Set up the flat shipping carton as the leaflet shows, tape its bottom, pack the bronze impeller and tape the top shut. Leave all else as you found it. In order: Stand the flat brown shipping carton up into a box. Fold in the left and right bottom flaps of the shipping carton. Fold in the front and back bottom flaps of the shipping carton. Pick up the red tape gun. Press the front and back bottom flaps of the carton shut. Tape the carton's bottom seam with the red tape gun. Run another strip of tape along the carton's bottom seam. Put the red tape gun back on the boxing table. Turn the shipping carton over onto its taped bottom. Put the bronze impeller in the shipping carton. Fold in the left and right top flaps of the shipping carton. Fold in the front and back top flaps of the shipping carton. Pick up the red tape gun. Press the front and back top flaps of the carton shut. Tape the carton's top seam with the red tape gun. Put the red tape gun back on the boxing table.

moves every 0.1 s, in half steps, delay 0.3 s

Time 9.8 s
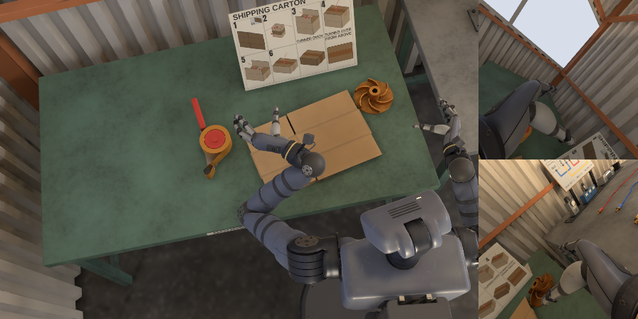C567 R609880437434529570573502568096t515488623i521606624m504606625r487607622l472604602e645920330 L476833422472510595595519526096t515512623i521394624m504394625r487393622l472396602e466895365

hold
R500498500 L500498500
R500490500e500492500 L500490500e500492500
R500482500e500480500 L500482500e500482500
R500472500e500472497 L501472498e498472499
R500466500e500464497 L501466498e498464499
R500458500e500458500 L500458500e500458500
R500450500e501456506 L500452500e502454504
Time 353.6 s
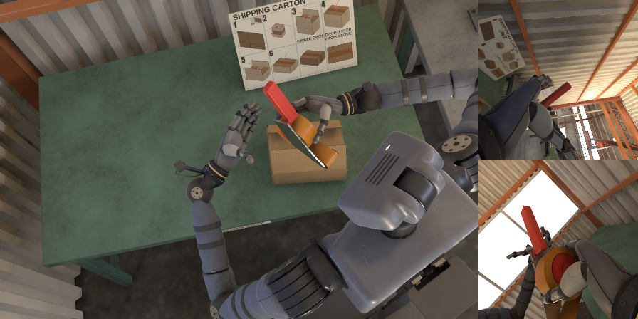C567 R510815401436500423424486563096t515490623i521609622m503607625r487605622l472605601e636805417 L483787388584445503493484402096t515536606i521370607m504369609r487369604l469375583e455842289

R497498497 B481501442
B483501450
L497500497 B486501458
R497498500 B489501466
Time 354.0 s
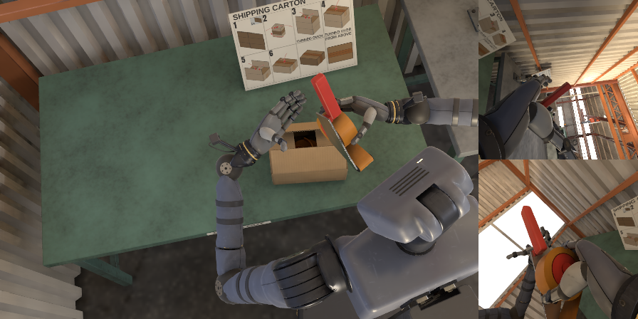C567 R536815400421500438439486578096t515490623i521609622m503607625r487605622l472605601e662805388 L507787393582445485472484405096t515536606i521370607m504369609r487369604l469375583e458842303

L497500500 B493501476
B496501486
R496500502 L496502502
hold
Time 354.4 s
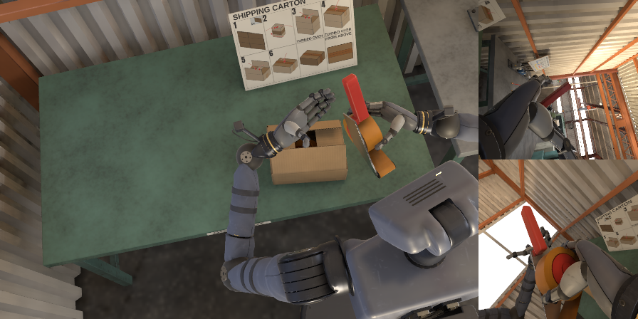C567 R551815396414500449450486585096t515490623i521609622m503607625r487605622l472605601e675805369 L522787393580445474460484410096t515536606i521370607m504369609r487369604l469375583e462842310

hold
hold
hold
L509498508t500496505i500506505m500506505r500505505l501503504 B500500500
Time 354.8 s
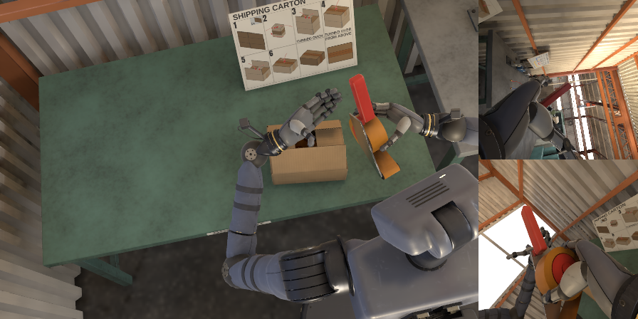C567 R553815396413500451452486586096t515490623i521609622m503607625r487605622l472605601e677805365 L524787394579445473458484411096t515536606i521370607m504369609r487369604l469375583e462842311

L519498518500502500500
L532498534501502498500i500506505m500506505r500505504l501503504
L544496547503502497500t500497502i500506504m500506504r500506504l502504505
L555492550503502500500t500497502i500505504m500506504r500506504l501505505
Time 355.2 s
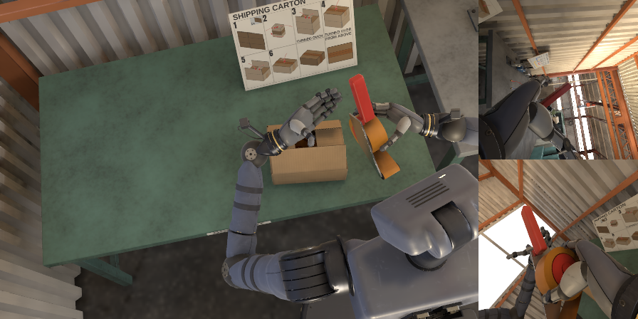C567 R553815396413500451452486586096t515490623i521609622m503607625r487605622l472605601e677805365 L524787394579445473458484411096t515535607i521371608m504370610r487370605l469376584e463842312

L558488545502502501500t500497502i500505504m500506504l501505505
L561484540t500497502i500504503m500505503r500504503l501504504
Rt498526502m502481501 L560482534t500497502i500505503m500505503r500504503l501503503
L555478522t500497502i500505504m500505503r500504503l500504504
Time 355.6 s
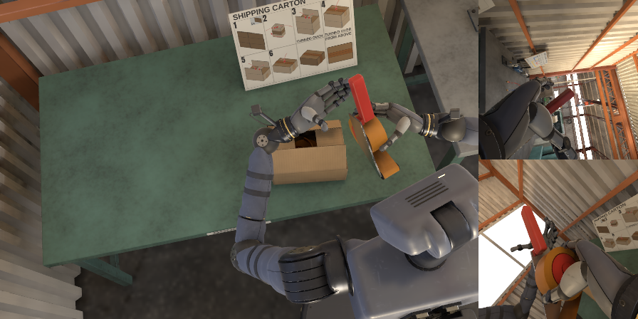C567 R553815396413500451452486586096t515490623i521609622m503607625r487605622l472605601e677805365 L533786403578445470456486411096t515531611i521379614m504379616r487377611l471381590e469842323

L547474505i500505503m500504503r500504503l500505504
L540472486t500498502i500505503m500504503r500504503l500505504
L534472471t500496503i500507504m500504503r500504503l500504503
L524472468500500500500t500495503m500505503r500504503l500504503
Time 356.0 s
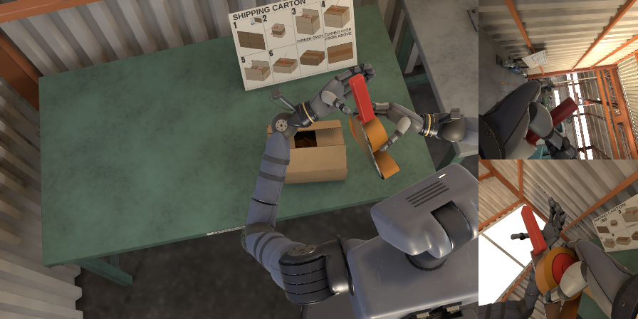C567 R553815396413500451452486586096t515490623i521609622m504607625r487605622l472605601e677805365 L546783410578445469456486411096t515527614i521384618m504385620r487382615l472386595e476841333

L519478471t500494503i500507503m500505502r500505503l500507504
L512486482t500495503i500507503m500506502r500506503l500506504
L508492491t500495503m500505501r500506502
Lt500495503m500504500r500505501
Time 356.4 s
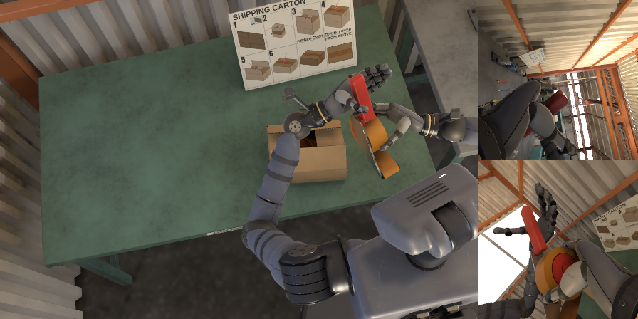C567 R553815396413500451452486586096t515490623i521609622m504607625r487605622l472605601e677805365 L553777406578445470456486411096t515522618i521391623m504390624r488387618l472392599e476840335

L501498498t500494503i500506500m500504500r500504500l500502501
Lt500494503m500505500r500506500l500503502
Lt500494502i501504500m500505500r500506500
Lt500495501i501505500m500505500r500506500l501500500
